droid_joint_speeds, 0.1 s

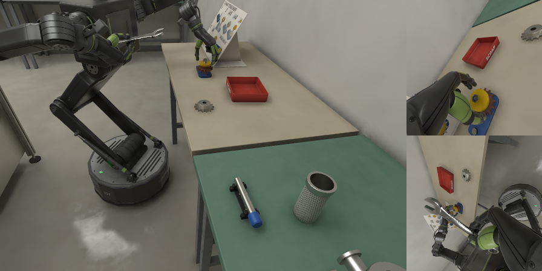R joints 84 99 -68 112 -26 76 -86, 329 -277 1103, -4 99 15, 31 15 -94, 1, tips 15 38 124, 25 53 126, 6 54 125, -10 43 55, -22 42 50. L joints 116 45 -111 124 67 -67 80, 457 132 930, 0 -1 -100, -100 10 0, 68, tips 15 -6 124, 24 -88 125, 6 -89 125, -10 -40 66, -21 -39 59. Torso joints 327. Base. Camera 793 -919 1325, -23 75 -61, 94 33 4

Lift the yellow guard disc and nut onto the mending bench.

[0.00, 0.00, 0.00, 0.00, 0.00, 0.00, 0.00, 1.00, 0.000, 0.000, 0.000, 0.000, 0.000, 0.000, 0.000, 0.000, 0.000, 0.000, 0.000, 0.000, 0.000, 0.000, 0.000, -0.04, 0.00, -0.01, 0.00, -0.05, 0.01, 0.02, 0.39, 0.000, -0.020, 0.000, 0.000, 0.020, 0.000, 0.000, 0.020, 0.000, 0.000, 0.000, 0.000, 0.000, 0.000, 0.000, -0.001, 0.000, 0.000, 0.00]
